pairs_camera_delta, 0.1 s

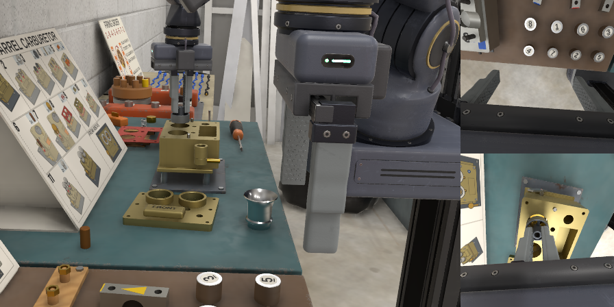R -98 -94 1009, -5 95 30, 96 -4 29, 12. L 55 32 377, -4 95 30, -3 -30 95, 110. Base. Camera 1128, 5 -95 -30

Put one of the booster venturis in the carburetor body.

R: position x=+0 y=+2 z=+0 rotation rx=+0.0 ry=+0.0 rz=+0.0 grip=-12 | L: position x=+0 y=+0 z=+0 | base forward=+0 left=+0 turn_left=+0.0
